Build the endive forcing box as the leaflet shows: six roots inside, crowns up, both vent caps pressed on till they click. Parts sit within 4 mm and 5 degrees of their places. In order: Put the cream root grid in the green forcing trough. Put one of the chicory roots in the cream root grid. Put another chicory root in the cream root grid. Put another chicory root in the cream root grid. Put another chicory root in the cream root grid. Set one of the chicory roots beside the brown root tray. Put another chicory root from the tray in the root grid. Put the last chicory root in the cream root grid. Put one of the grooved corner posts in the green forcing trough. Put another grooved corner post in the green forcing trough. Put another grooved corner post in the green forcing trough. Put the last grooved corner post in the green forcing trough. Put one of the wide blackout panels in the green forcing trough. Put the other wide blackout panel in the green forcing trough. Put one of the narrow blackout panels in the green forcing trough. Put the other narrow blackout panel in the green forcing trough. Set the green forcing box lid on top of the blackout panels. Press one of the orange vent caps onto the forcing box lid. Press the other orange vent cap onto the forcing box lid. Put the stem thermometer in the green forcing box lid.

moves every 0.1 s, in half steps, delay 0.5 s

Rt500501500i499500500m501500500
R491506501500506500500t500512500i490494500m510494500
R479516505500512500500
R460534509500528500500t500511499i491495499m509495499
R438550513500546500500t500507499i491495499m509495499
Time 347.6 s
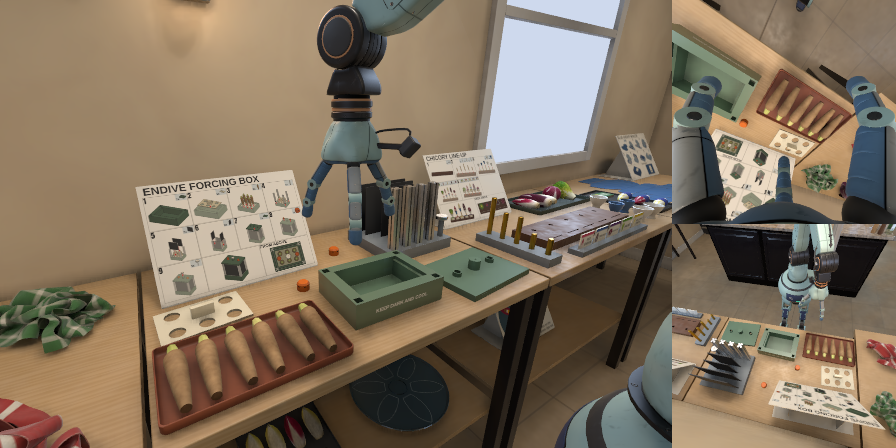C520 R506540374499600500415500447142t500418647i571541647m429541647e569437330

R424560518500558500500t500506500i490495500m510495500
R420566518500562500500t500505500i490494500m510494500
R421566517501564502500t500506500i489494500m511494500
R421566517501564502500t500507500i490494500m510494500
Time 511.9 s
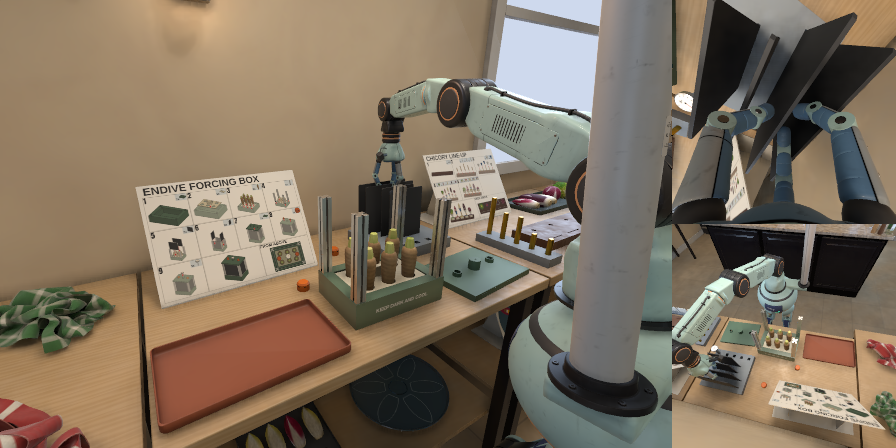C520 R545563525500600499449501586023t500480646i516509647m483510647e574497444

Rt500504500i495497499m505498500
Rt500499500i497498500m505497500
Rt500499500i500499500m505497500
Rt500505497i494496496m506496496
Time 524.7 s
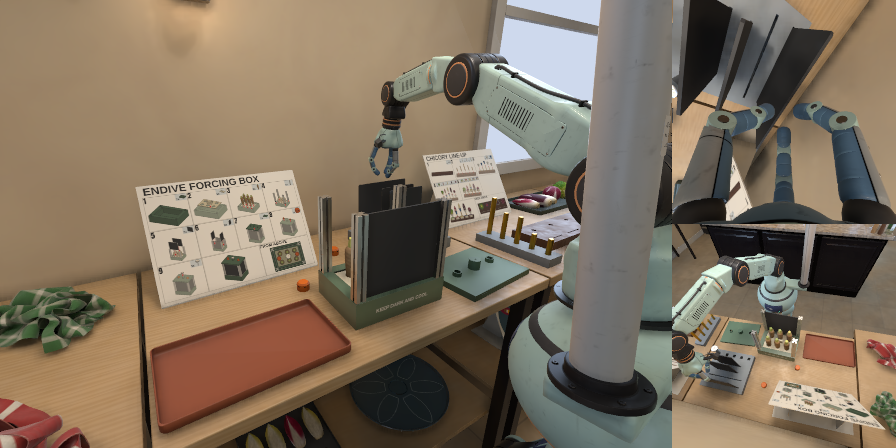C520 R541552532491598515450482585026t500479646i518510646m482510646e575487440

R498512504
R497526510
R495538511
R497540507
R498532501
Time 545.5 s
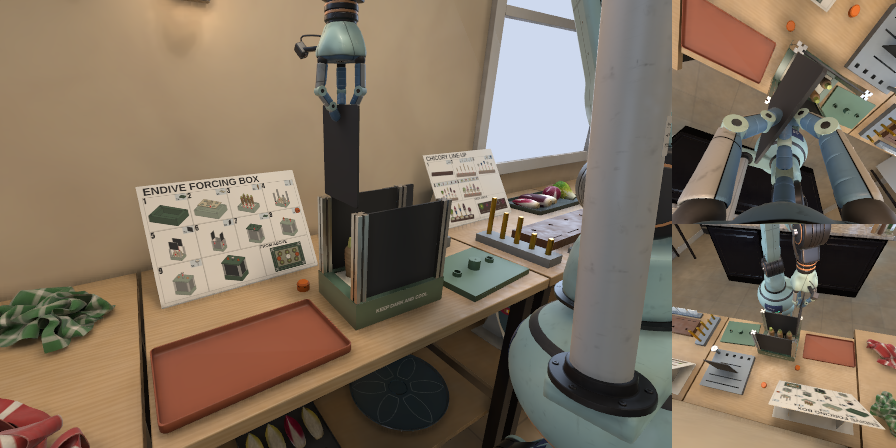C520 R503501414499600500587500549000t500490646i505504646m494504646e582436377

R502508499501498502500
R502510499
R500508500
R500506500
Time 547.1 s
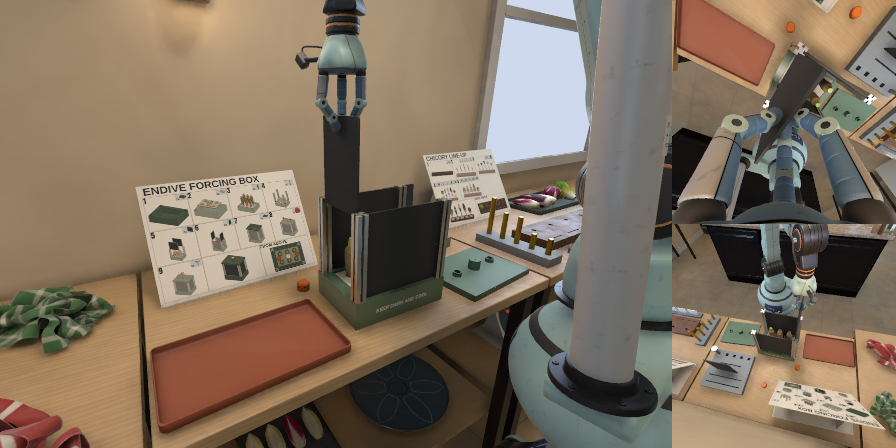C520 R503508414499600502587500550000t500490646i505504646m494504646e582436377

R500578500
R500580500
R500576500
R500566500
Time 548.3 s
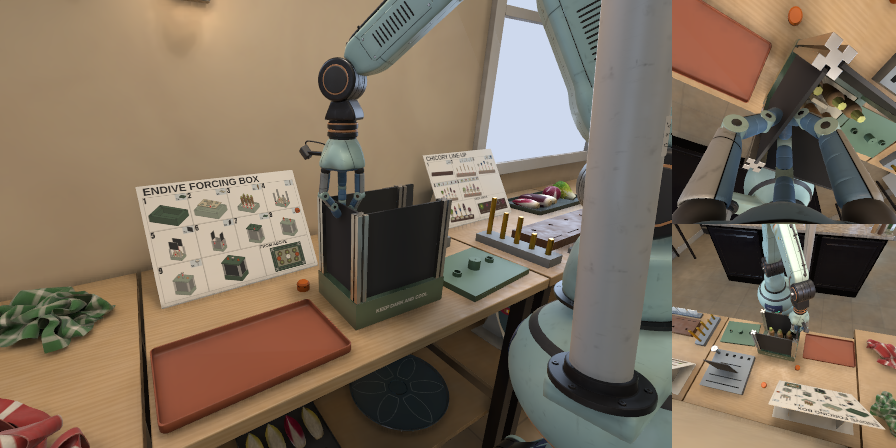C520 R503550414499600502587500549000t500490646i505504646m494504646e571441383

Rt500506497i493496496m507496496
Rt500499500i501500500m499500500
Rt500497500i503501500m498501500
Rt500496500i504502500m496502500
hold
Ri502501500
Rt500501500
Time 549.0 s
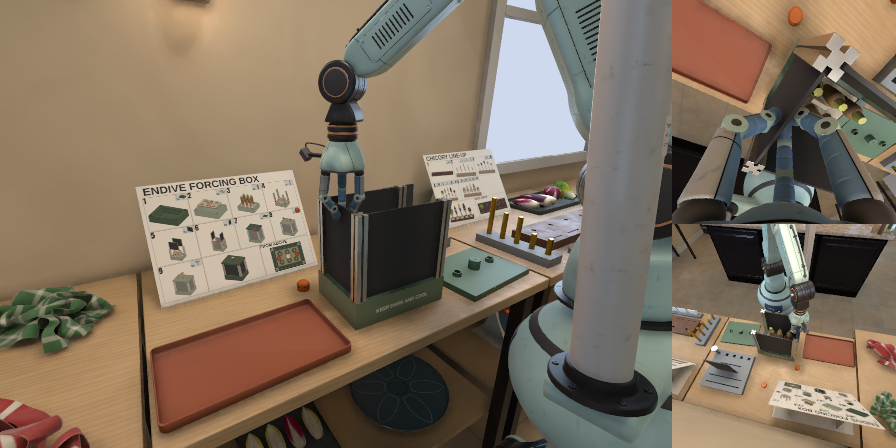C520 R503550414498600502587500549002t500489647i506505646m493505646e570441383

R500496500t500499500i504502500m496502500
R500482500i505502500
R501464502500498500500t500496500i506503500m494503500
R504448509500490500500t500495500i506503500m494503500
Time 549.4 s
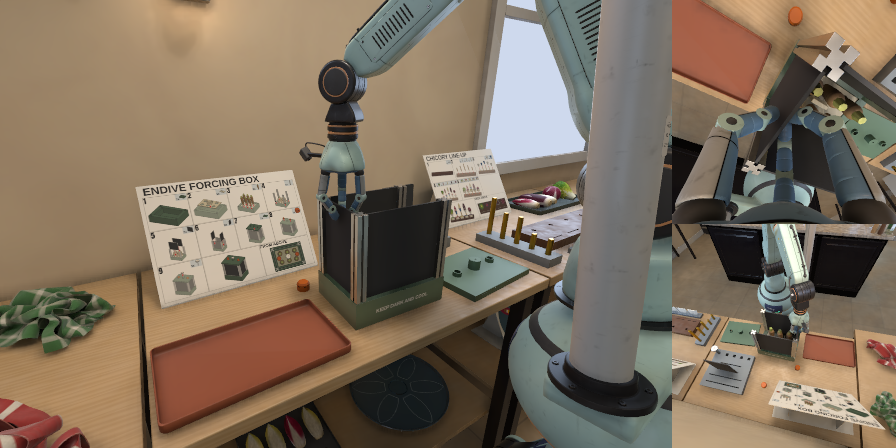C520 R503550414498600502587500549010t500485647i509507646m490507646e570441383

R511438522500480500500
R525444549499468498500t500497500
R538460576499460498500
R545476593500458500500
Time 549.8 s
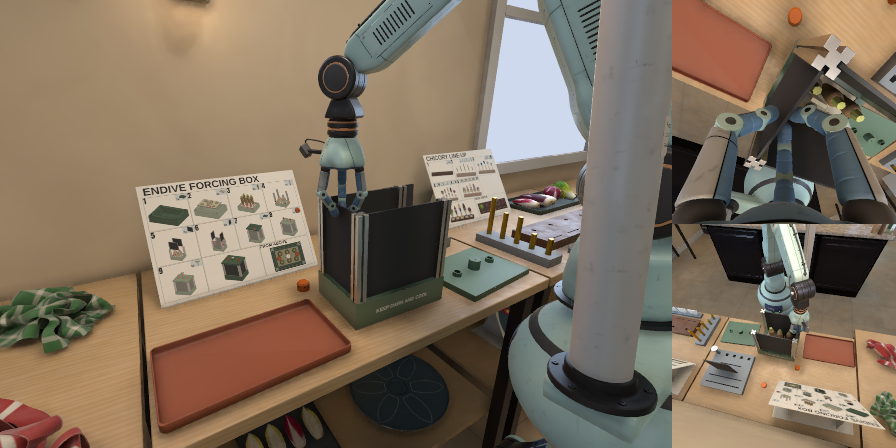C520 R503546414498600502587501550016t500484647i513509646m487508646e572440382

R547490597500458500500
R547502597499460498500
R547506599500460497500
R545510598502460499500
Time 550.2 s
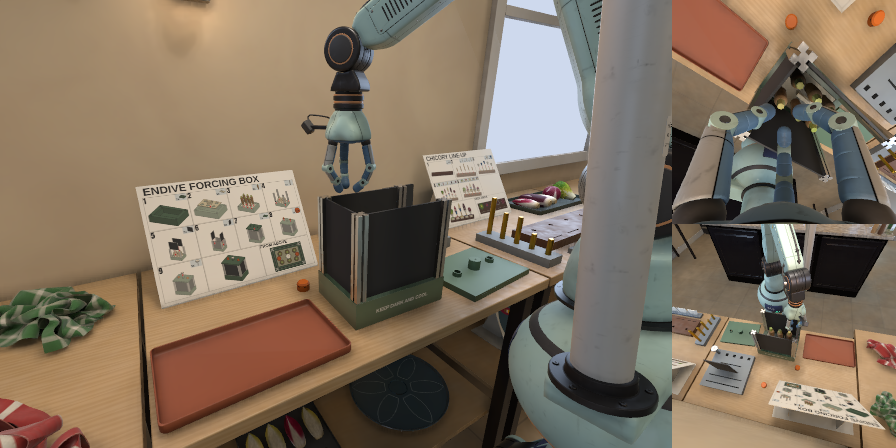C520 R508535424498600501573501568025t500479647i517511646m482511646e577438382

R546512595502460499500
R547514597502460499500
R547512597500462500500
R547512597500462500500
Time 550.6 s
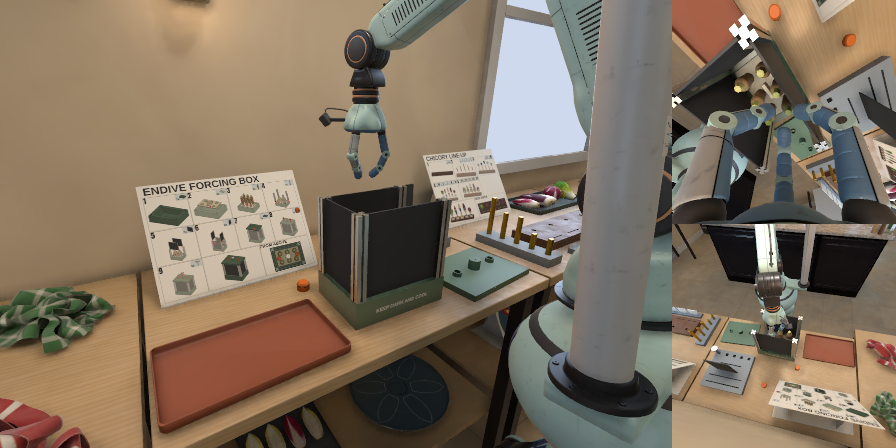C520 R519534446498600500549501587026t500479647i517511646m482511646e577440389

R546512595502462499500
R546512595502462499500
R547514597502460499500
R547518597502460499500
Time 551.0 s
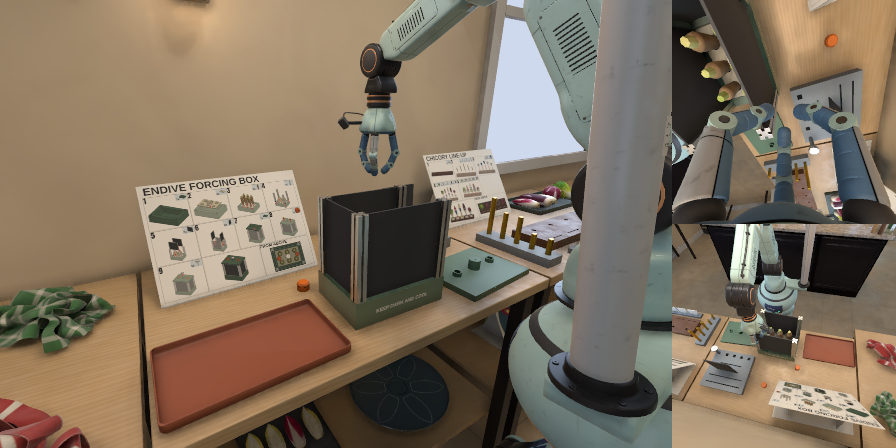C520 R529537467498600499522501598026t500479647i518511646m482511646e576446400

R546522595502460499500
R544530592502460499500
R541540584502462499500
R532546566502466499500
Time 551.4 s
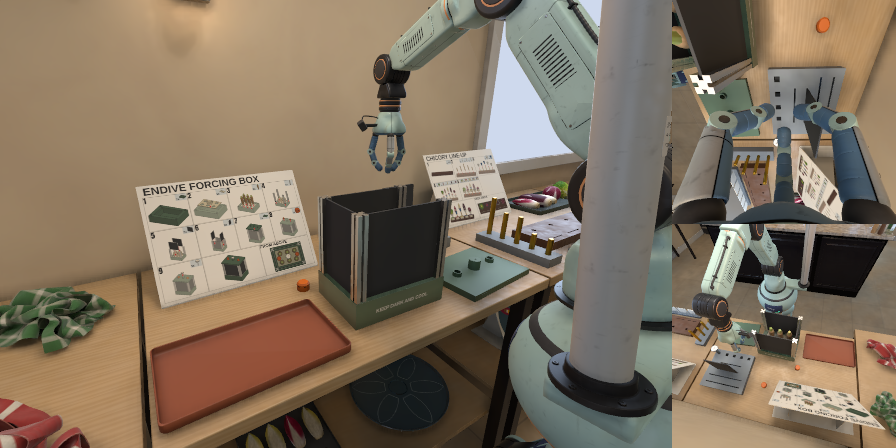C520 R539539488499600499492501600026t500479647i518511646m482511646e576454414

R521546544500472500500
R510534520501482502500
R503522508503490500500
hold
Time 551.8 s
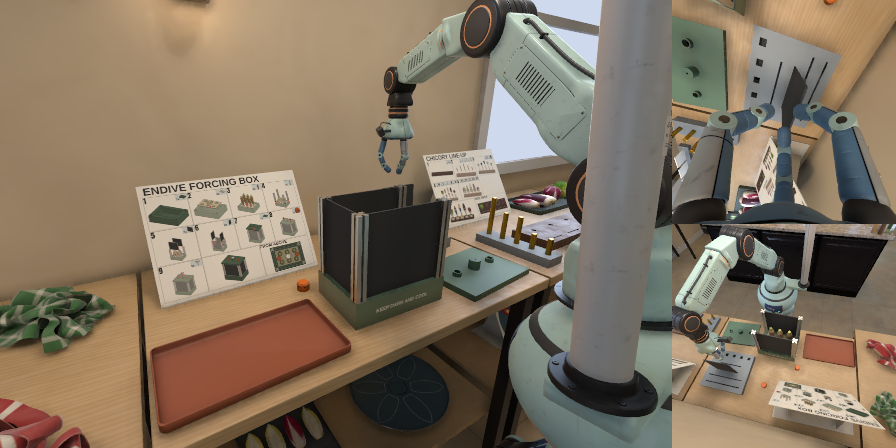C520 R548544506500600499466501594026t500479647i518511646m482511646e577464425

hold
R499500498500500500500
hold
R498502501
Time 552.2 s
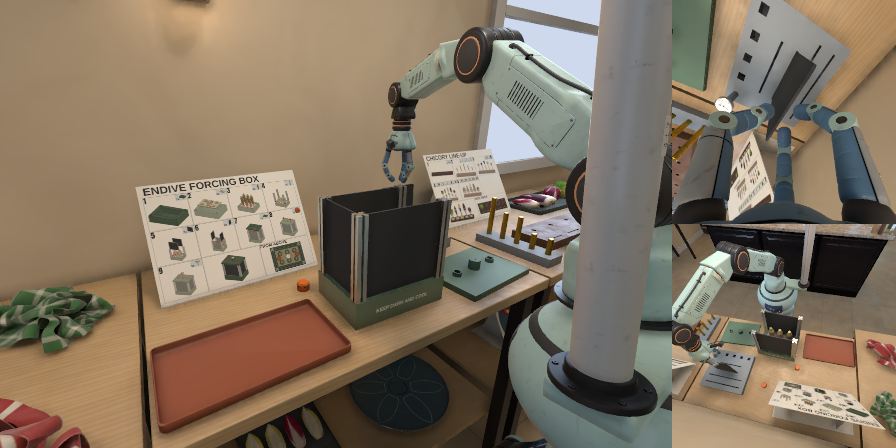C520 R552553515500600500449500586026t500479647i518511646m482511646e578475434

R497512507
R497526510
R496536508
R496538505
R500530503
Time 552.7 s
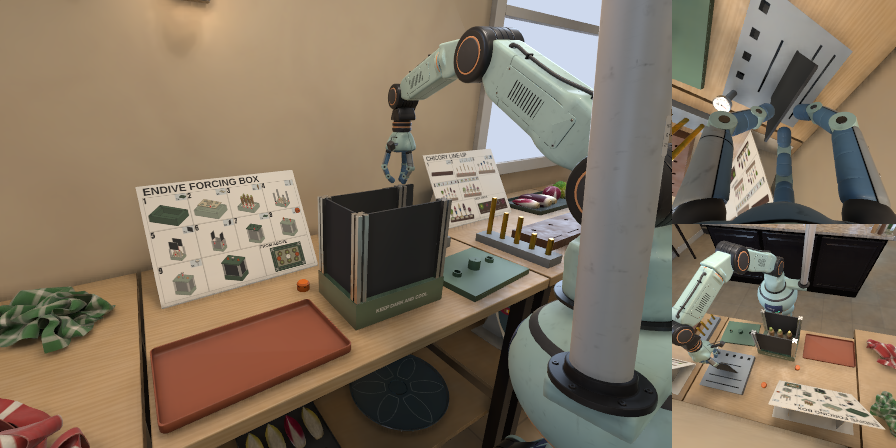C520 R552554515500600500449500586026t500479647i518511646m482511646e578474434

R500518503
hold
hold
Rt500505500i497497500m504498500
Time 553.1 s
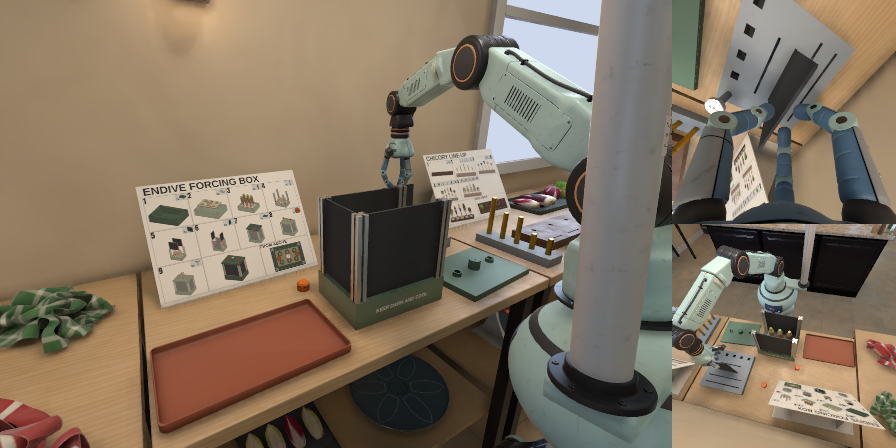C520 R551561516500600500449500586026t500479647i518511646m482511646e577479436

hold
Rt500505500m504498500
Rt500505500i496498500m504497500
Rt500505500i496498500m504497500
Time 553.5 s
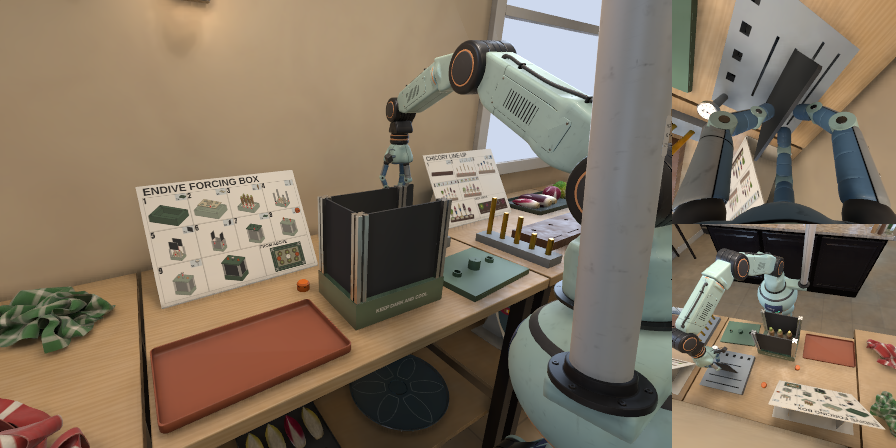C520 R551563517500600500449500586026t500479647i518511646m482511646e576480437

Rt500505500i496498500
Rt500505500i496498500m504497500
Ri496498500m504497500
Rt500500499i500499500m505497500
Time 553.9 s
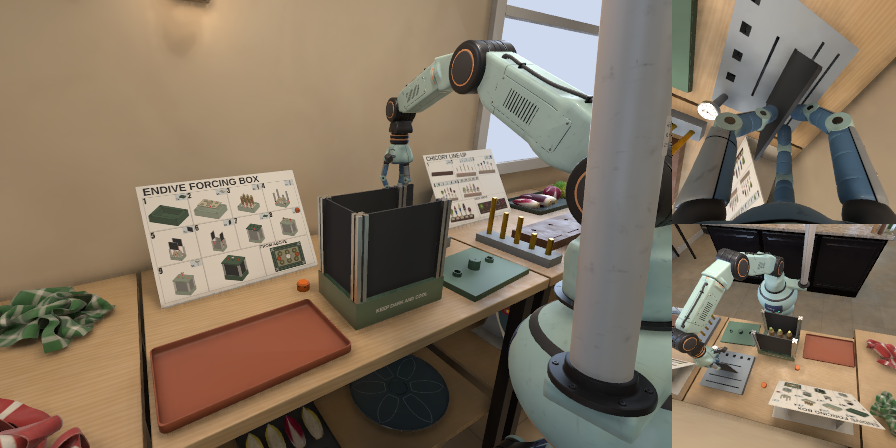C520 R551563517500600500449500586017t500484647i515508646m486509646e576480437

Rm505497499
Rt500500499i501500500m506496499
Rt500506498i495497498m506496497
Rt500514494i484491491m515491490
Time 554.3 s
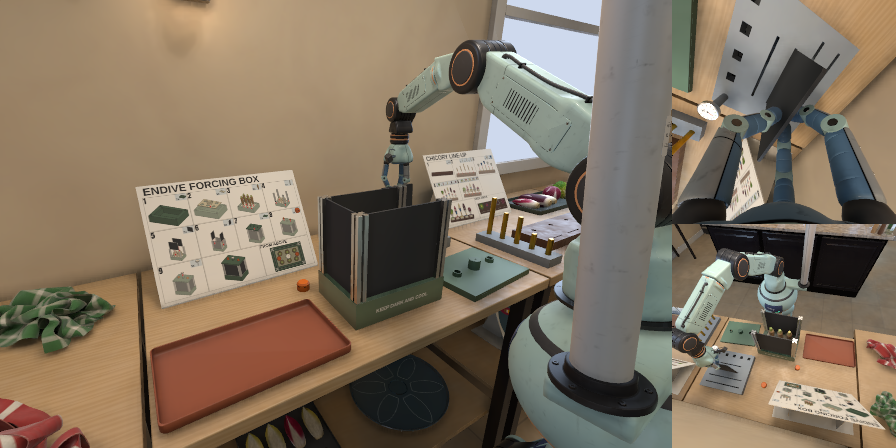C520 R551563517500600500449500586008t500489648i511507647m489507647e576480437

Rt500521488i476486483m522486481
Rt500522486i477486481m524484479
hold
Rt500521487i479486483
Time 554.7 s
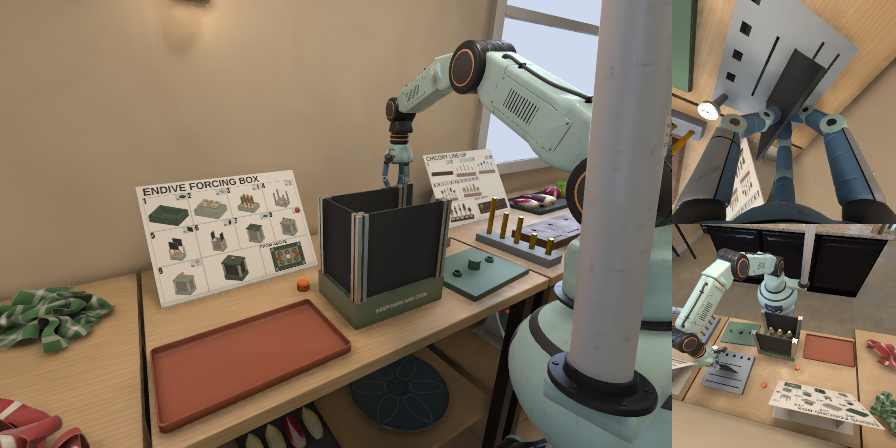C520 R551563517500600500449500586006t500488647i511506647m493505647e576480437

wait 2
R500482500
R500460500
R500436500
R500418500
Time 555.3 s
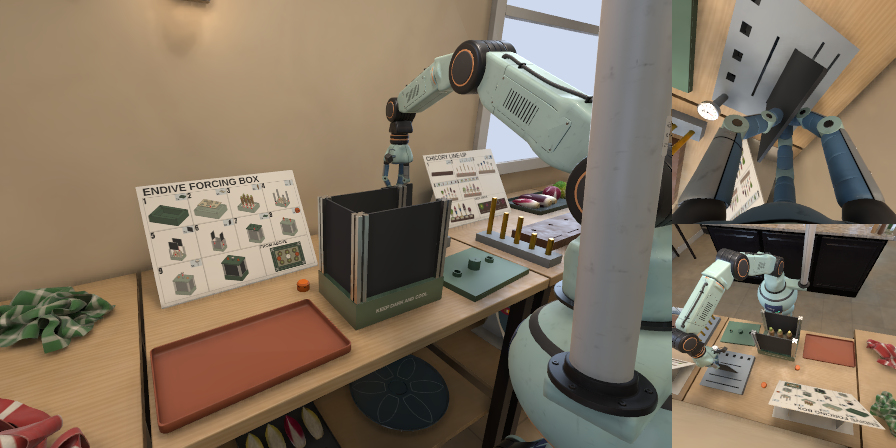C520 R551563517500600500449500586000t500491646i506505645m495505646e576480437

R500412500m522483480
R500412500500498500500i478486482m522483481
R500412497500494500500
R501414487500486500500
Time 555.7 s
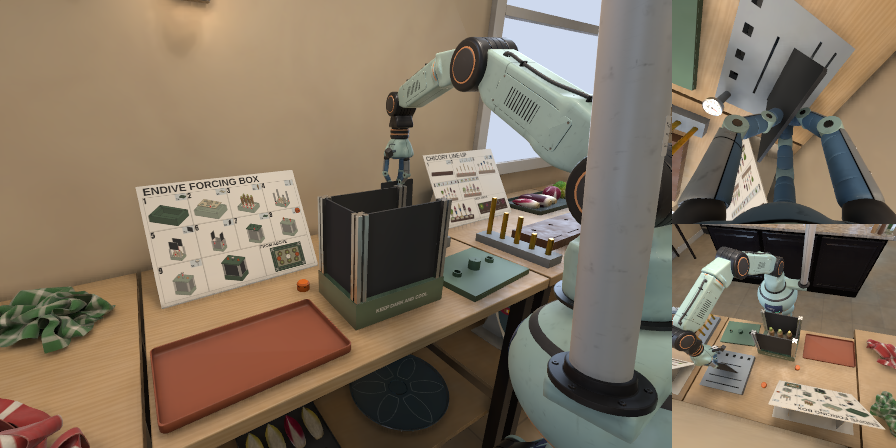C520 R551555517500600500449500586000t500491646i506505645m495505646e577477436

R502420462499468498500
R503426436499454498500
R504434416498446501500
R507444407498444501500
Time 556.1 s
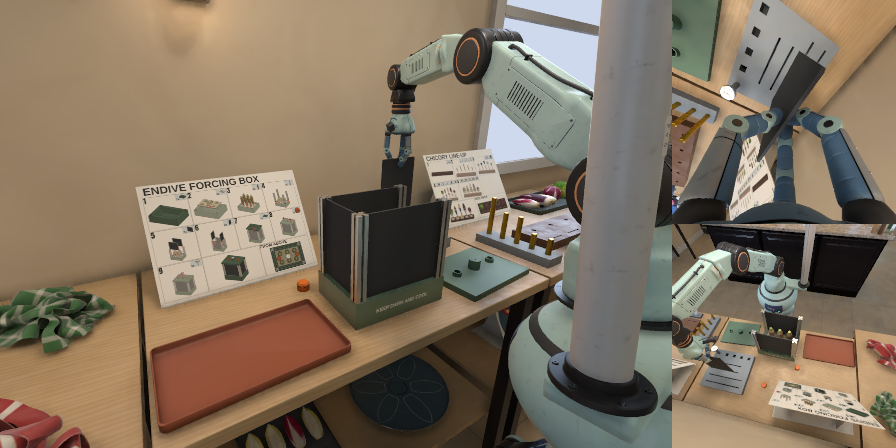C520 R551536517500600500447500585000t500491646i506505645m495505646e578475434

R506452402500442500500
R505458400499442498500
R507460399497440500500
R508460398497440500500
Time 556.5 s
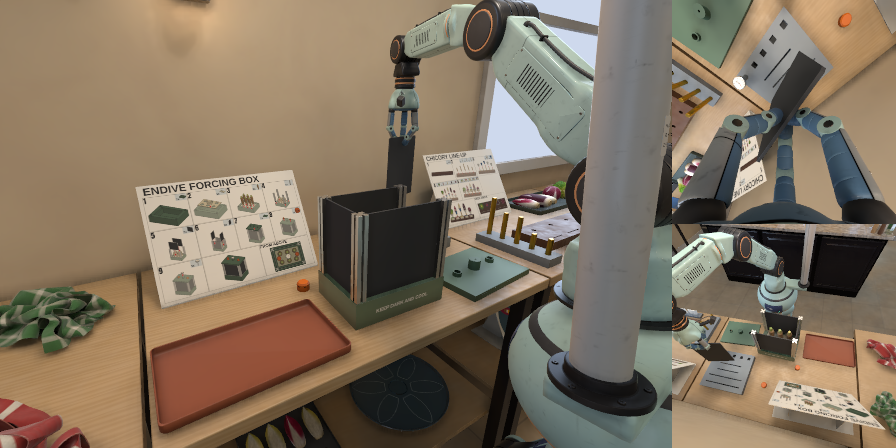C520 R551520504500600500424500565000t500491646i506505645m495505646e580460422

R508460398497440500500
R507460399499440498500m521483482
R505462400499440498500
R506464405497442500500
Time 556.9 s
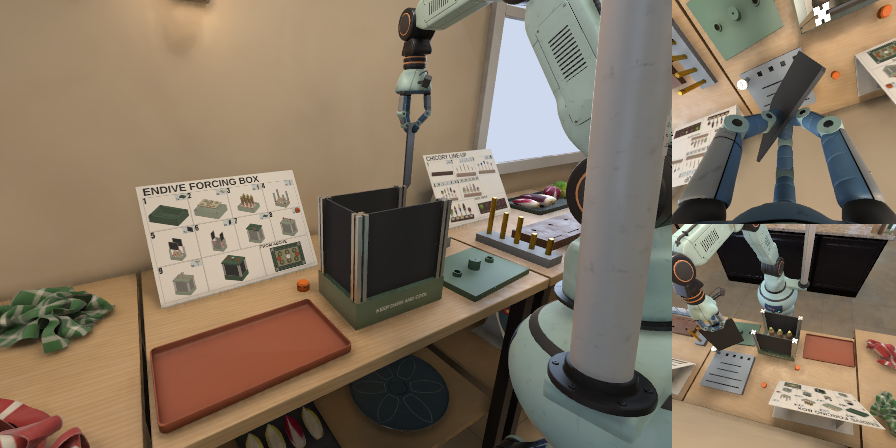C520 R553511485500600501405500531000t500491646i506505645m495505646e583447406

R507468417497452500500
R505474435497466500500
R503484459498478501500
R500492480498490501500
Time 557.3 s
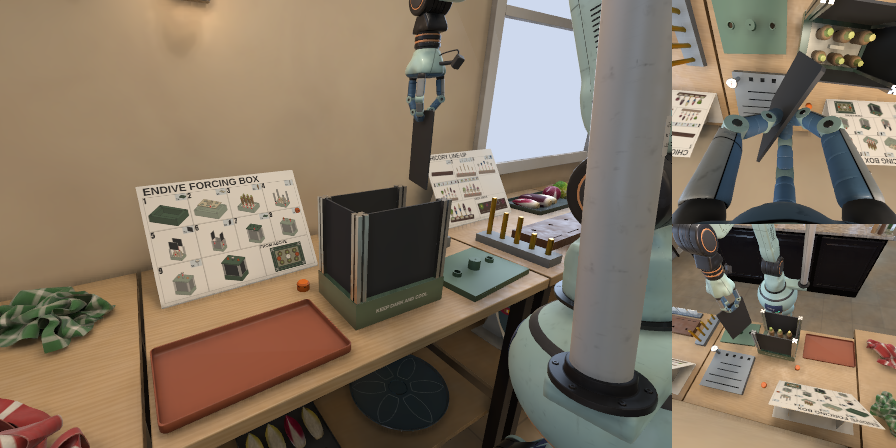C520 R555502460500600501402501480000t500491646i506505645m495505646e591435381

R499496491
hold
hold
hold
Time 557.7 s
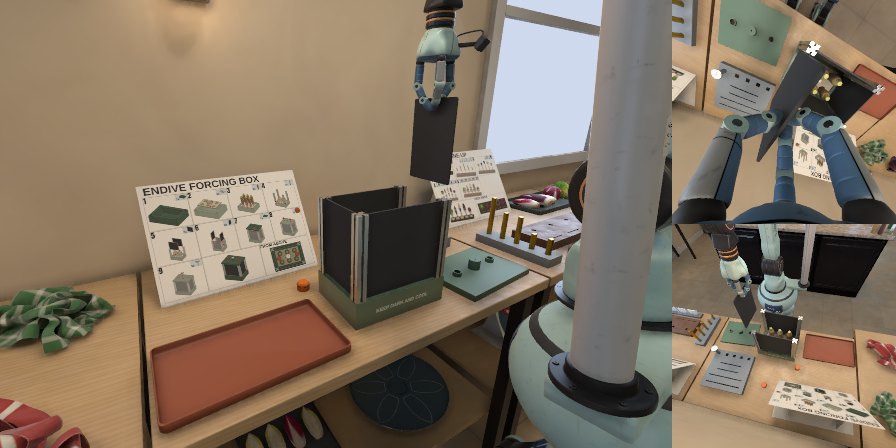C520 R556497446500600501411501455000t500491646i506505645m495505646e596433370

B500502500
B499509500
B498516500
B497519500
B497516500
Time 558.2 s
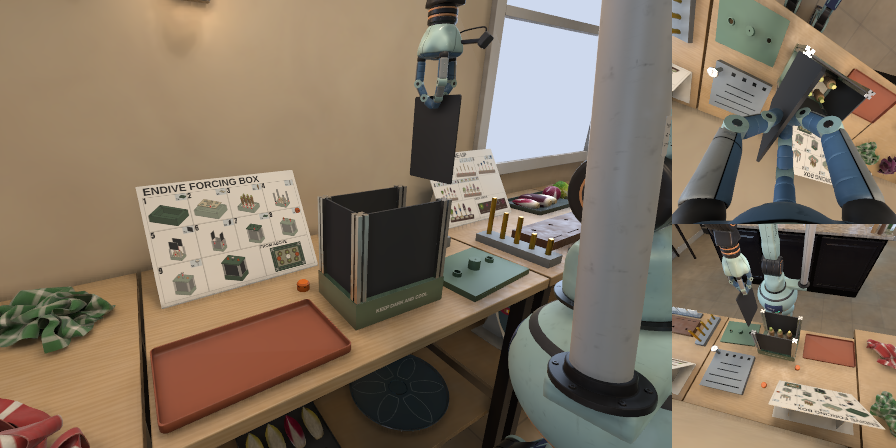C520 R556496444500600500412500453000t500491646i506505645m495505646e598432368

hold
R505500504500498500500
hold
R501500502t500522486m520483482
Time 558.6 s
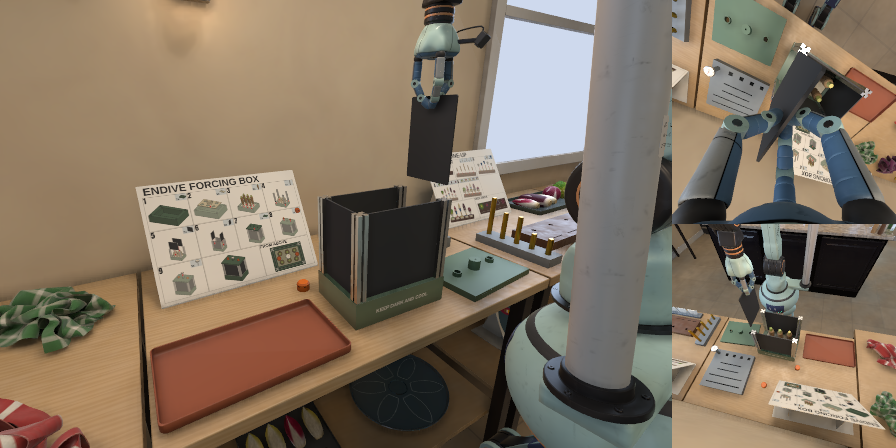C520 R552496441500600500412500453000t500491646i506505645m495505646e595432366

hold
hold
hold
R501510502
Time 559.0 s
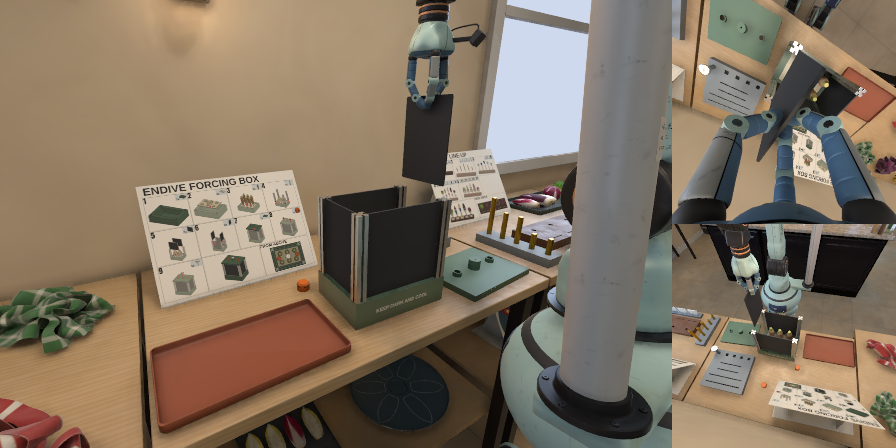C520 R550496439500600500412500452000t500491646i506505645m495505646e592432363

R500518500
R500518500
R500512500
R501506502i477486482m519483483
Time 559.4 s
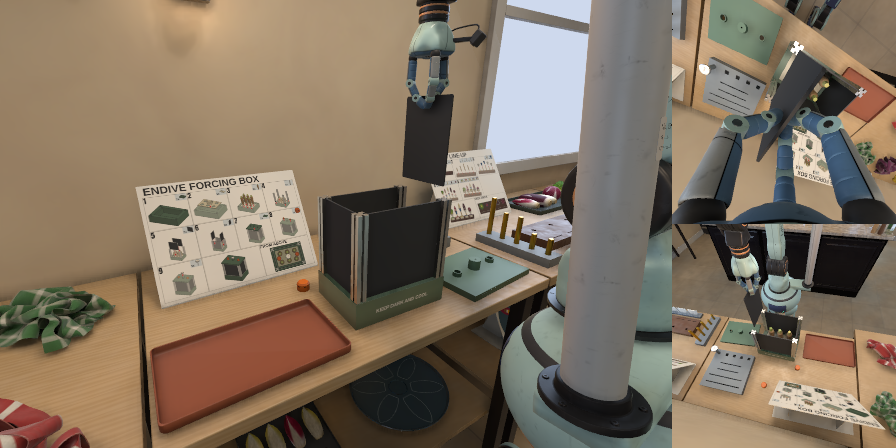C520 R550496439500600500412500452000t500491646i506505645m495505646e592432363

hold
hold
hold
R500500500
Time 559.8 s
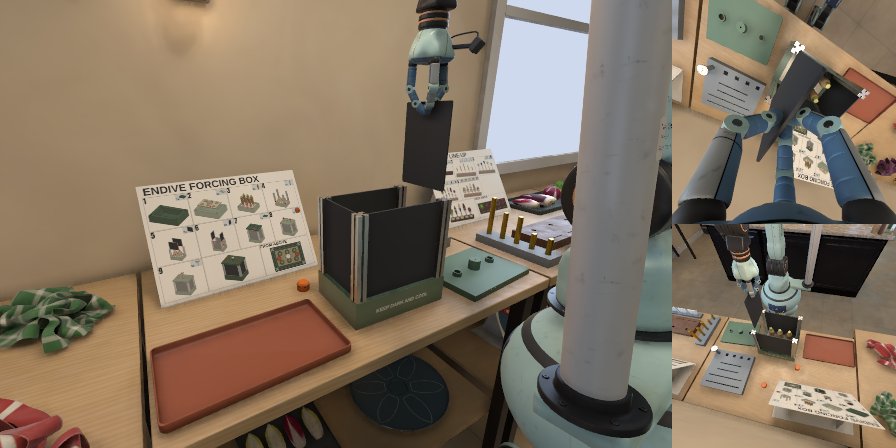C520 R550499439500600500412500452000t500491646i506505645m495505646e592432364

R501502502
R501504504
R500504507
R500504507
R501502504500502500500
hold
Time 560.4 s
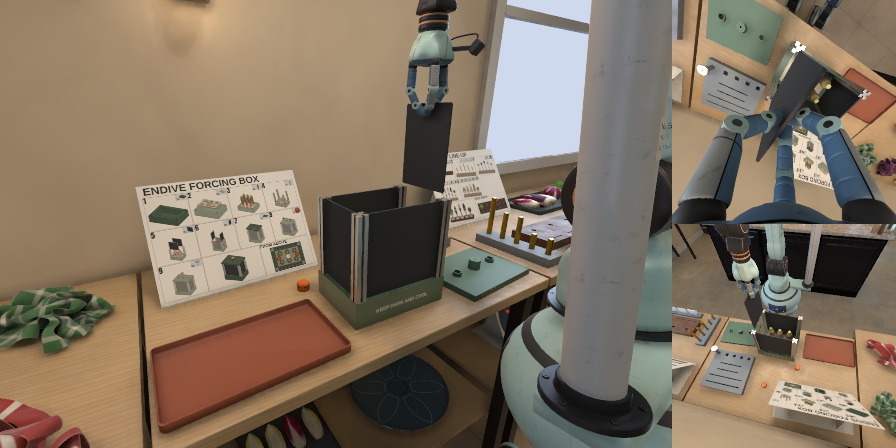C520 R550500440500600500412500452000t500491646i506505645m495505646e592432364

R500500500
hold
hold
hold
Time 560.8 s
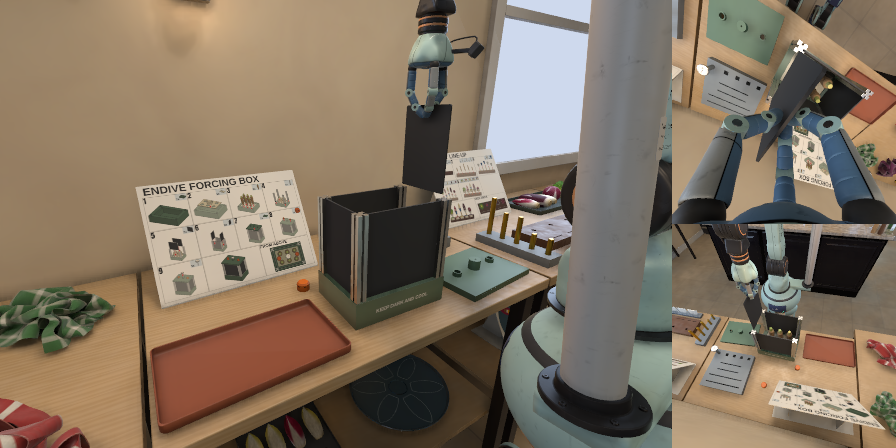C520 R550501441500600500412500452000t500491646i506505645m495505646e591432365

R500504500500498500500
R500506500
R500508500
R500508500
R500510500
R500510500
R500508500
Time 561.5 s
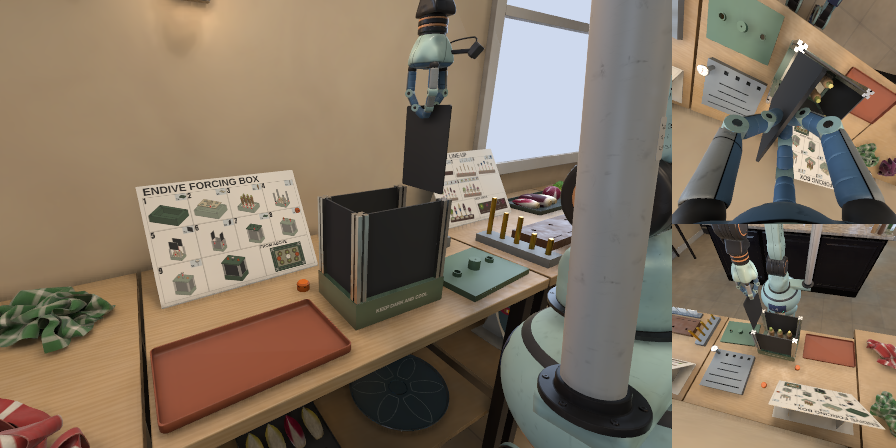C520 R550501441500600500412500452000t500491646i506505645m495505646e591432365

R500504500i478486482m519483484
R500502500
hold
hold
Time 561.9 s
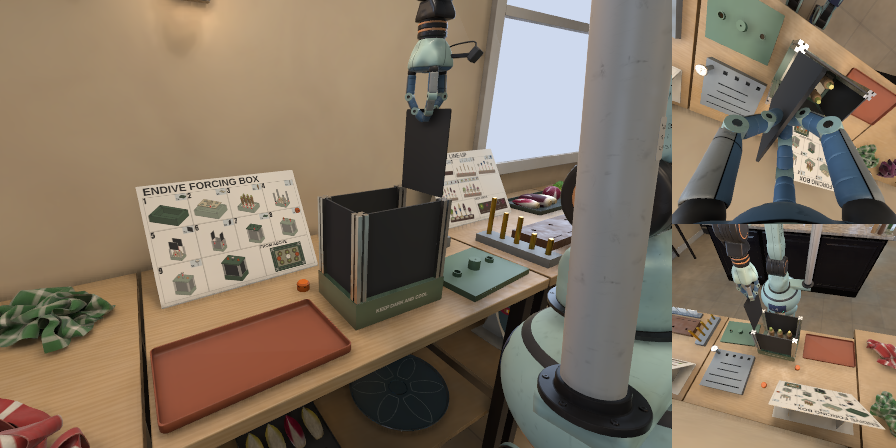C520 R550504441500600500412500452000t500491646i506505645m495505646e591432365

R500514500
R500532500
R499554498
R497570500
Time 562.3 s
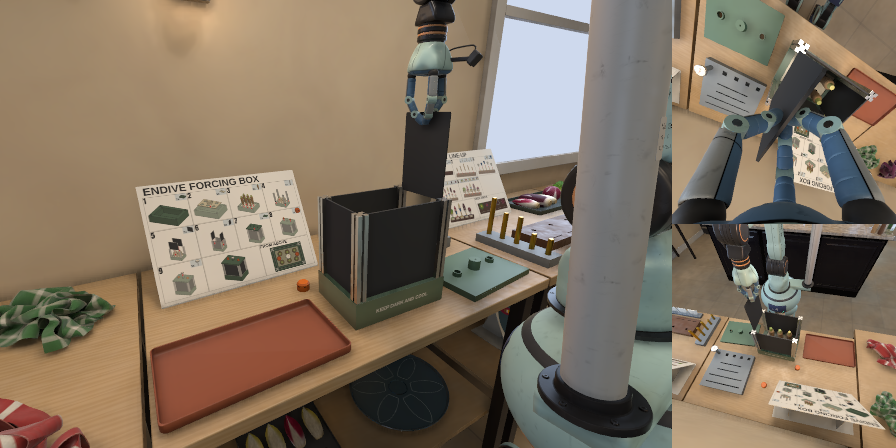C520 R550504441500600500412500452000t500491646i506505645m495505646e591432365

R497576500
R499578498
R500578497
R500578500
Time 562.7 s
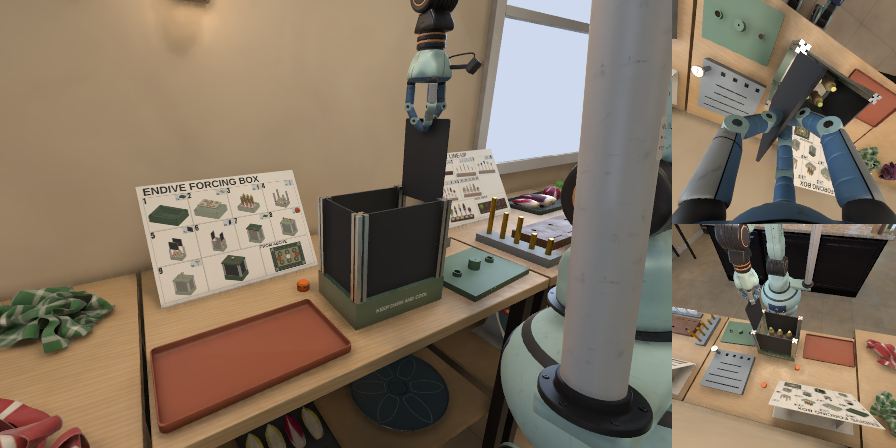C520 R550511441500600500412500452000t500491646i506505645m495505646e590433366

R500578500i477486482m518483485
R499576498
R499566498
R502554499
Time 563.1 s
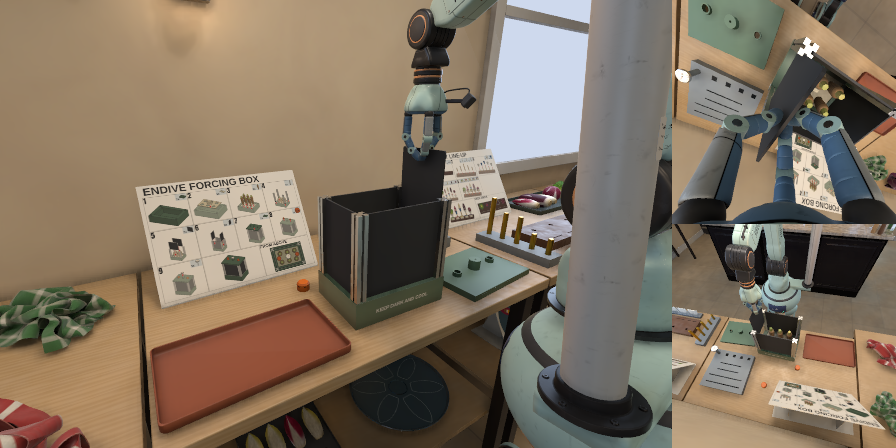C520 R550529441500600500412500452000t500491646i506505645m495505646e588433370

R500534500
R500518500
hold
hold
